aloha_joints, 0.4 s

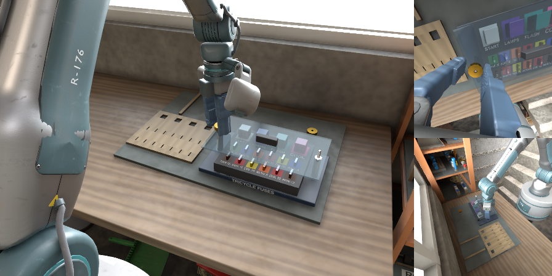R joints -4 33 103 -7 48 -140, 561 14 98, -6 -9 -99, -53 -84 11, 35. Torso joints 144. Base. Camera -29 -254 559, 71 37 -60, 44 -90 -4
[-0.066, 0.577, 1.796, -0.115, 0.835, -2.435, 0.38, 0.144, 0.000, 0.000, 0.000]

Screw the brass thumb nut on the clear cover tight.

[-0.073, 0.580, 1.793, -0.126, 0.831, -2.451, 0.00, 0.144, 0.000, 0.000, 0.000]
